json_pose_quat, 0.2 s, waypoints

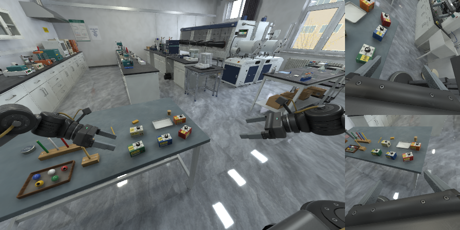R 393 -457 1127, 69 43 -59, 55 -83 4, 110. L 543 102 1083, -12 -82 -56, -93 -11 36, 110. Head -19 34. Camera 134 -29 1451, 78 -27 -56, -32 -95 0
{"right": {"position": [0.393, -0.457, 1.127], "rotation": [0.114, -0.850, -0.267, -0.440], "gripper": 0.110}, "left": {"position": [0.543, 0.102, 1.083], "rotation": [0.414, 0.712, -0.524, 0.218], "gripper": 0.110}, "head": [-0.329, 0.593]}

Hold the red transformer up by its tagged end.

{"right": {"position": [0.393, -0.457, 1.106]}, "left": {"position": [0.543, 0.102, 1.062]}}
